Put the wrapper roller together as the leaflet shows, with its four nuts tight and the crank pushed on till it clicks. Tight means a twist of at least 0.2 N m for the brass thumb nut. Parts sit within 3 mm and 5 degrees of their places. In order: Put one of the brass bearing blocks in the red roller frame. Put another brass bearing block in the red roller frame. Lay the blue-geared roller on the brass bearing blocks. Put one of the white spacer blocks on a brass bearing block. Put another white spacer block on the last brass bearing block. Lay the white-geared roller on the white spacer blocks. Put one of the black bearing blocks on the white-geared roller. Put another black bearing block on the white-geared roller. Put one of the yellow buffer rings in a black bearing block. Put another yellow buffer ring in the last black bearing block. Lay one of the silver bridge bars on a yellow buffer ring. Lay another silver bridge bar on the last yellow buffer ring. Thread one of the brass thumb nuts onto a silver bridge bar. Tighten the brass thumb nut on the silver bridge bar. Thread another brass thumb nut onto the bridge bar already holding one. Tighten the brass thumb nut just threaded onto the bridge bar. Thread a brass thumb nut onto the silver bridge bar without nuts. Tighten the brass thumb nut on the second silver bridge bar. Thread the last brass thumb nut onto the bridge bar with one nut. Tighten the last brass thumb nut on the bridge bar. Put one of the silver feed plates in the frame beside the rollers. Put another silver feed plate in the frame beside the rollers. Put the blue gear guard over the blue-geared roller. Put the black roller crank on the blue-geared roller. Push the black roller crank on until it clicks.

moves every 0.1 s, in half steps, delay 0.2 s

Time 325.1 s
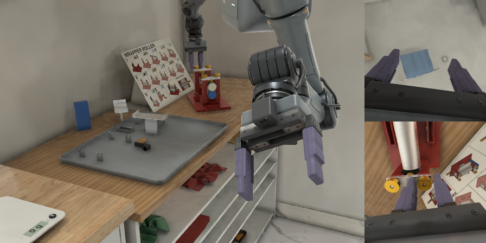C520 R509624761500600500405499470034e539512705 L528574379489554416581456461094e574588494

R492470490500496500500
R480470478500490500500
R467480461500482500500
R454494444500476500486
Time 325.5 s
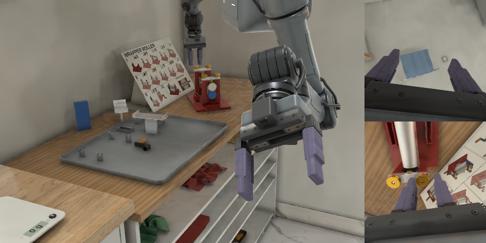C520 R506619758499600500406499467034e543510705 L529574379489554416581456461094e574588494

R443504431498470498500
R436508424498466500500
R433512421500466500500
R433514421500466500500
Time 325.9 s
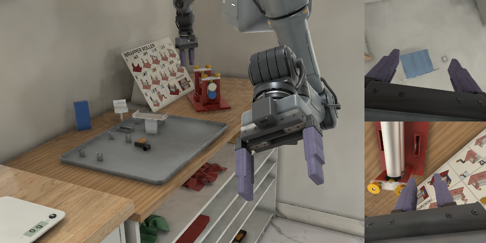C520 R493619742500600500417500444033e543509705 L528574379489554416581456461094e574588494

R433516421500466500500
R435516421500466500500
R436514422498466500500
R434514423498464500500
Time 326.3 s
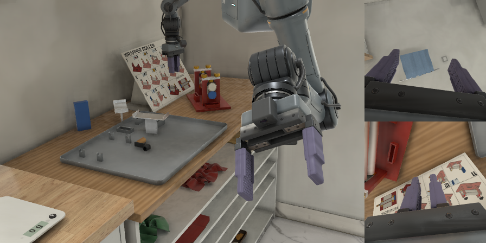C520 R478622724500600500435500424020e536509706 L529574379489554416581456461094e574588494

R434514423500466500500
R435514421500466502500
R435514421500466502500
R434514423500466500500
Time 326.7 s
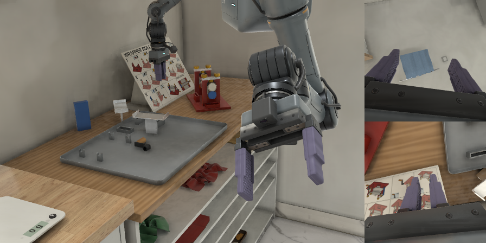C520 R465625709500600500454500411020e524511705 L528574379489554416581456461094e574588494

R434514423500466500500
R434516423500466500500e423508478
R435516421500466500500
R432512423500466500500
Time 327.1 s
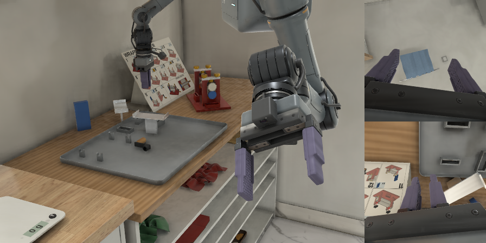C520 R450629692500600500479500402020e508514701 L529574379489554416581456461094e574588494

R436514422500466500500
R436514424500466500500
R443514431500470500500
R450510443500474500500
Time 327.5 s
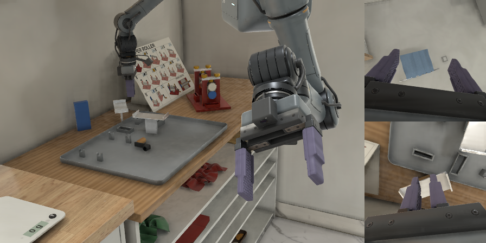C520 R436632674500600500506500400020e491517693 L529574379489554416581456461094e574588494

R467506461500482500500
R481504476500490500500
R492502490
hold
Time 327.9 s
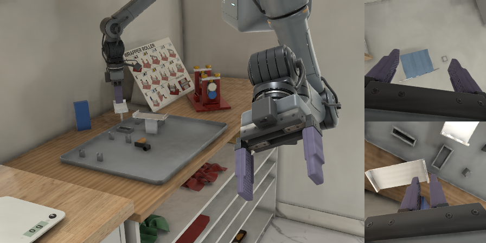C520 R428633665501600500520500402020e482519686 L528574379489554416581456461094e574588494

hold
hold
hold
R500510500500500502500e495496497
R500520502e493502494
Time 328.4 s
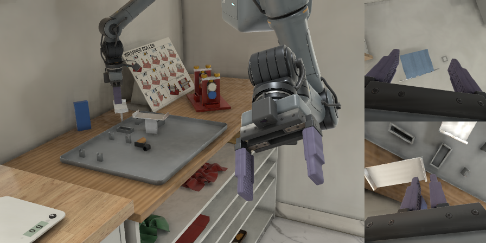C520 R427633664500600500520500402020e482519686 L529574379489554416581456461094e574588494

R500530500
R500538500
R500534500
R500524500
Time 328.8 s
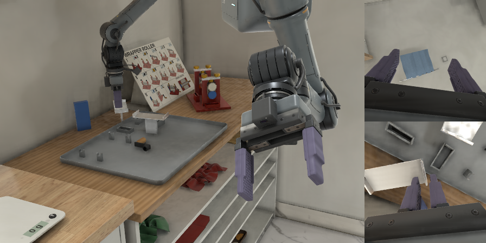C520 R427640665500600500520500402020e480521684 L529574379489554416581456461094e574588494

R500512500
hold
hold
R500500500500498500480
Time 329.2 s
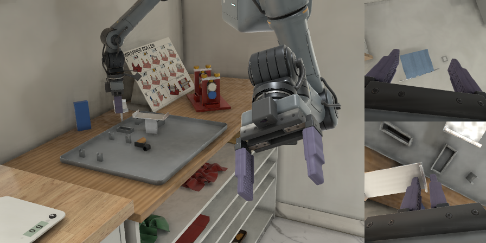C520 R427643665500600500520500402020e479523683 L528574379489554416581456461094e574588494

hold
hold
hold
hold
hold
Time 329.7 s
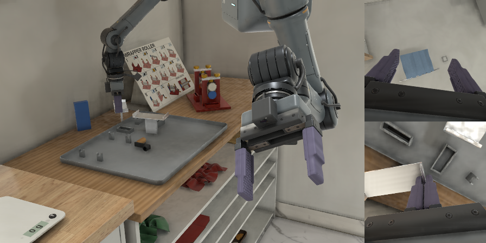C520 R427643664500600500521500402004e479523683 L528574379489554416581456461094e574588494

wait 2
R500486500
R500472502
R501452504
R505440505
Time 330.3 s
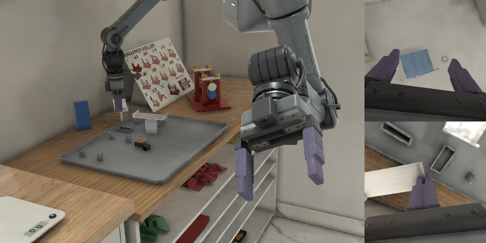C520 R427639665500600500521500402004e480522684 L529574379489554416581456461094e574588494

R517446516
R533460527
R554470544500502500500
R570474555
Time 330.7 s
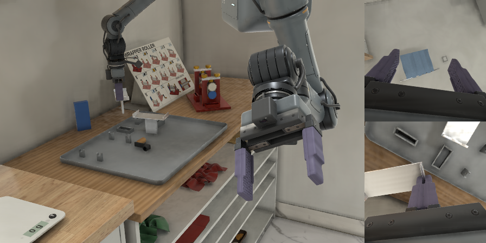C520 R431629668499600500521500402004e487516691 L528574379489554416581456461094e574588494

R581478564
R581478564
R581484564
R582492566500502498500
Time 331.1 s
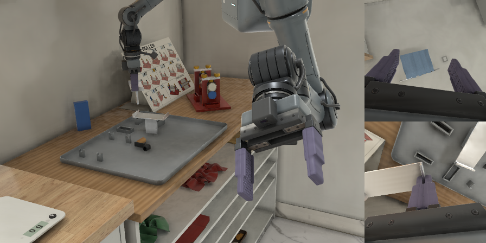C520 R448624681499600499521500402004e507513701 L528574379489554416581456461094e574588494

R582500566
R582504566
R582508566e582496507
R582508566e583498503
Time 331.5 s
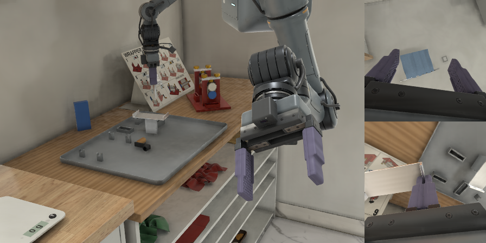C520 R467623696500600499520499402004e526511705 L528574379489554416581456461094e574588494

R580508566502502500500e578494500
R582510566e570492496
R583510564e562492494
R579510561e555494493
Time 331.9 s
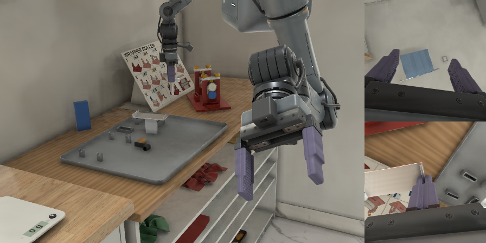C520 R485626710500600500519500402004e543510705 L528574379489554416581456461094e574588494

R568508549
R556506534
R549508520
R544512513
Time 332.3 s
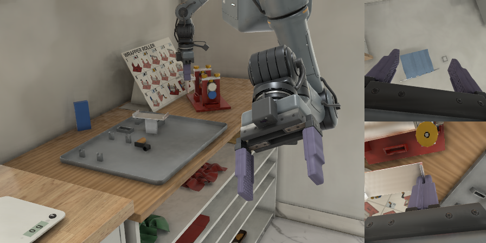C520 R500627721500600500519500402004e553508704 L529574379489554416581456461094e574588494

R529516506
R514516503
R506510501
hold
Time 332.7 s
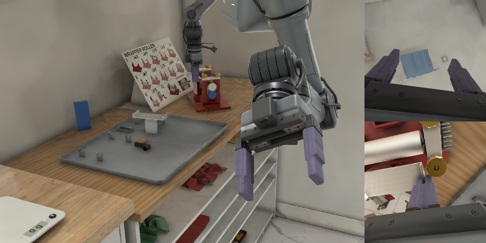C520 R507631723500600500519500402004e555508703 L528574379489554416581456461094e574588494

hold
hold
R500504500502502500500
R502508500
R502510500502500500500
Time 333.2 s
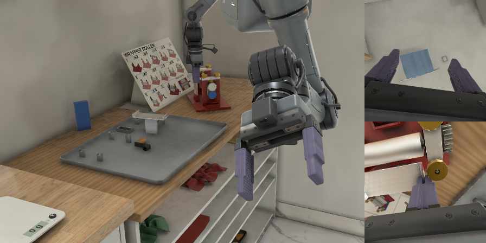C520 R508632723500600500518500402004e555508703 L528574379489554416581456461094e574588494

R500510502
R500506502
hold
R500500500
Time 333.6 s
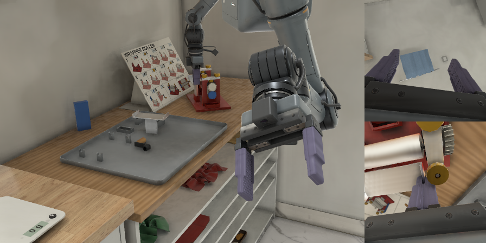C520 R508634723500600501518501402004e554508704 L528574379489554416581456461094e574588494

hold
R500500500
R500510500
R500522502
R500524502
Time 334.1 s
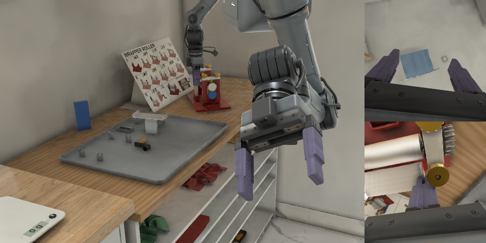C520 R508636723500600501518501402004e553509704 L529574379489554416581456461094e574588494

R500520500
R500510500
R500502500
hold
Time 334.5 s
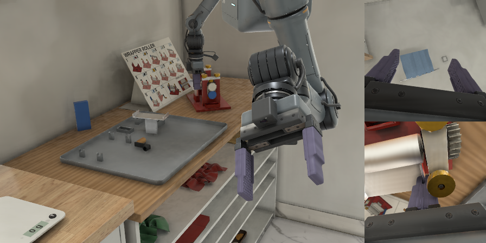C520 R508640723500600501518501402004e550510704 L529574379489554416581456461094e574588494

hold
R500500500500500500514
R500500500500500500509
hold
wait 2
